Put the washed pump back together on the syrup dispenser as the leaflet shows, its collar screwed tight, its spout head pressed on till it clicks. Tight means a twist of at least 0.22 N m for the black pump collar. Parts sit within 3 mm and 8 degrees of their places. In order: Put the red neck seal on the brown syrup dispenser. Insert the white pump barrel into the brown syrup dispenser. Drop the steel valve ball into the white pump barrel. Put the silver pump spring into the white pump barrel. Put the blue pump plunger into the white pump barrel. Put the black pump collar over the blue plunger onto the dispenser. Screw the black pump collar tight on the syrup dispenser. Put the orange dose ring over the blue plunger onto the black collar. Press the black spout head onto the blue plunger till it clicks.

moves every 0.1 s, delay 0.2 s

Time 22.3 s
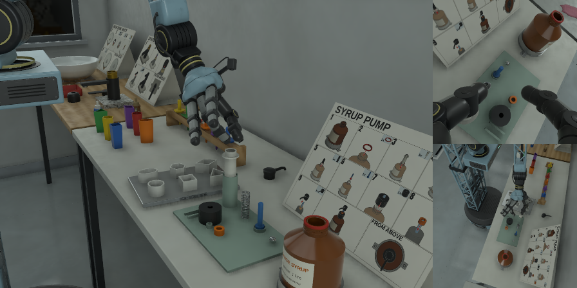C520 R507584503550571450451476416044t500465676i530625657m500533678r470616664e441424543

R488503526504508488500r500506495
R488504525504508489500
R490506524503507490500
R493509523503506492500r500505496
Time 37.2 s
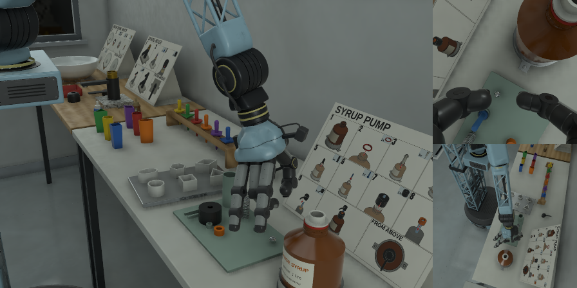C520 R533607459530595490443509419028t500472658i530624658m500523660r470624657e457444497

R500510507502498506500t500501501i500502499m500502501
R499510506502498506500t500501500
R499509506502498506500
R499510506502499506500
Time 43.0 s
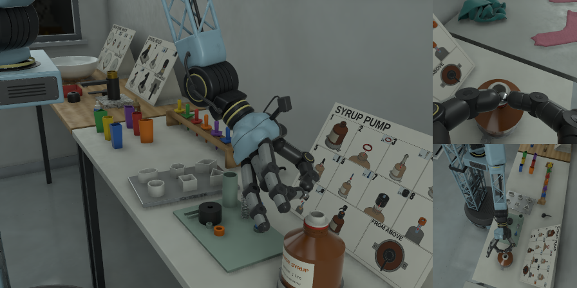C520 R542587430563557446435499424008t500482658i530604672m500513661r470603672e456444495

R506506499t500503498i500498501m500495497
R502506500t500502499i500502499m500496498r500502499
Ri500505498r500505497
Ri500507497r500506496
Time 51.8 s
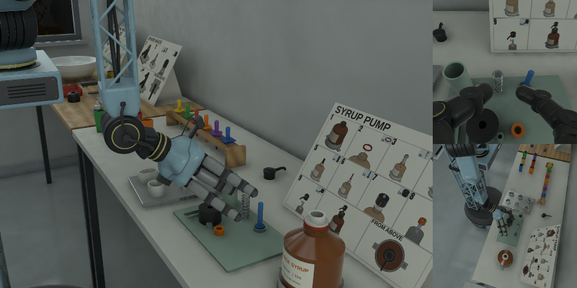C520 R506610487575557532540500408029t500472676i530624657m500525678r470625657e446455463

R508507506
R506505503
R503502501500500500500
hold
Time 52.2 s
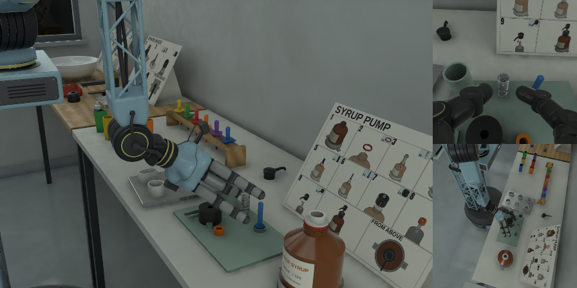C520 R509614490574557535543499410029t500472676i530624657m500525678r470625657e449459463

hold
hold
R506505504
R513510508
R516513509500499500500
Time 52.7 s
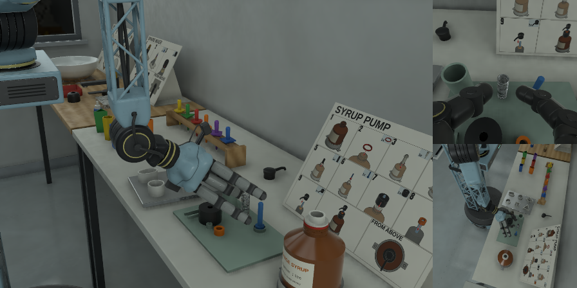C520 R510614490575557535543499410029t500472676i530625657m500525678r470625657e449459463

R515511507
R510508505
R506504503
R502502502
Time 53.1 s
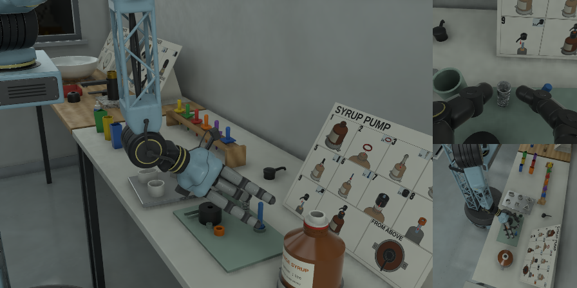C520 R515619493574557536544499410029t500472676i530625657m500525678r470625657e454464464

hold
hold
hold
Rt500503500m500498500
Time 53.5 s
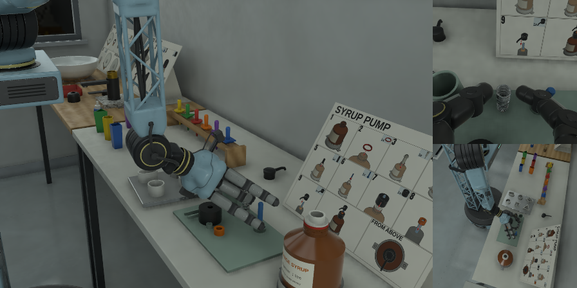C520 R516620494574557536544499410029t500472676i530625657m500525678r470625657e454465464

Rt500506500m500494500
Rt500509500m500491500
Rm500493500
Rt500503499i500499501m500497499r500498502
Rt500505498i500493506m500492497r500493506
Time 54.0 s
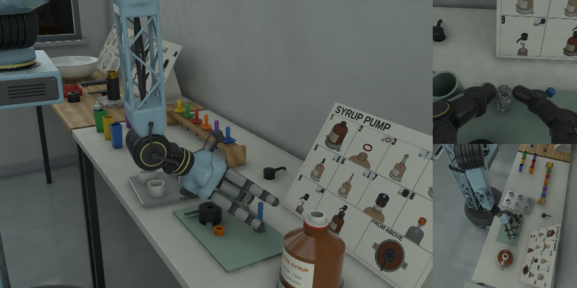C520 R516620494574557536544499410018t500478676i530625657m500519678r470625657e454465465

Rt500508496m500486494r500493506
Ri500492506m500487495r500492506
R500495500t500509497i500492506m500486495r500492506
R500486500i500492506r500492506
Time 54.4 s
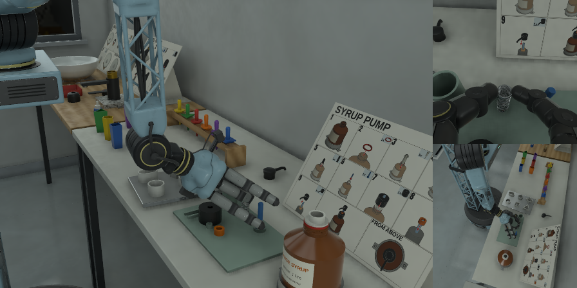C520 R516620494574557536544499410016t500479675i530618663m500518677r470618663e454465465

R501473498500502500500i500492505r500492505
R503460493500506501500i500492505r500492505
R507453484499511503500i500492505r500492505
R512452472499517504500i500492505r500492505
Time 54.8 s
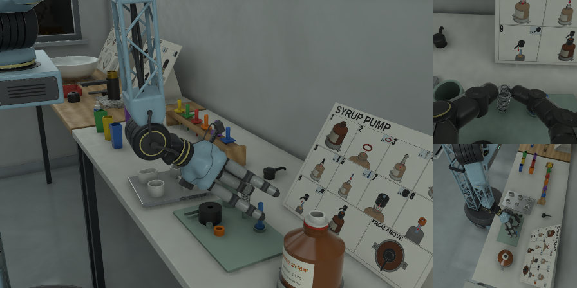C520 R517607491576558531538500408016t500479675i530607670m500518677r470606670e450455468

R517455462499522504500i500492504r500492504
R520459456499525504500
R521462454499528503500
R522464452499530502500i500496501r500497501
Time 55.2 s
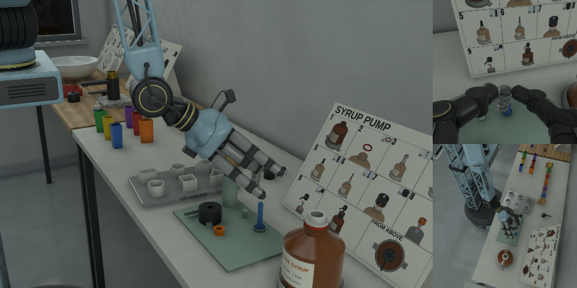C520 R524589475578562506508501400016t500479675i530598675m500518677r470598675e439436479

R522468452498531501500e503481543
R523471451498530499500e510488544
R523474451497529498500e516495540
R524477448497527497500e520503535
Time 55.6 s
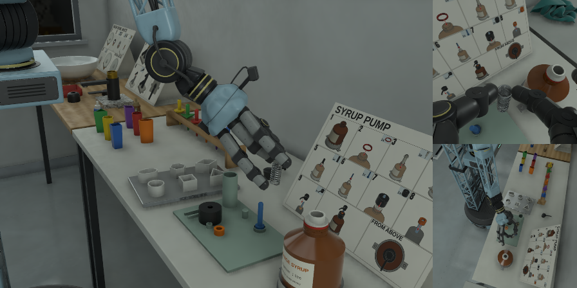C520 R532577457575563478471500404016t500479675i530594676m500518677r470595676e438428494

R523483449497524496500
R520494455497519496500
R515504466497513497500
R509511480497508499500
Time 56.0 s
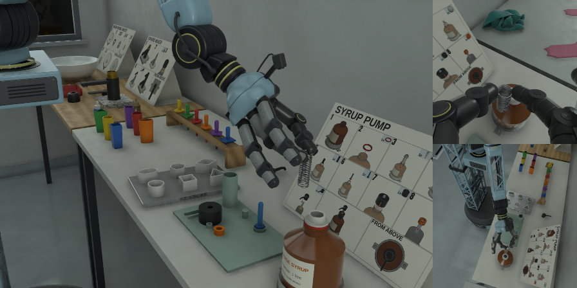C520 R541570436566559453442501419016t500479675i530594676m500518677r470595676e446431504

R504514491498505499500
R501511498
R500507499
hold
